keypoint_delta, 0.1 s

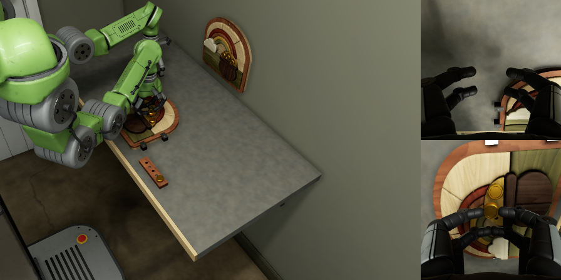R -131 942 1033, 0 100 0, -81 0 -58, 20, tips 18 -17 130, 18 19 130, -18 6 130, -18 -6 130. L -145 930 1250, 0 100 0, 57 0 -82, 45, tips 18 30 131, 18 -30 130, -18 -31 130, -18 31 130. Base. Camera 984, 8 72 69, 99 -10 0

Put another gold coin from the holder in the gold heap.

R500505499488500492512500509t500506497i500491496m500493496r500508496 L500500500500500500500500500t500500500i500500500m500500500r500500500 B500500500
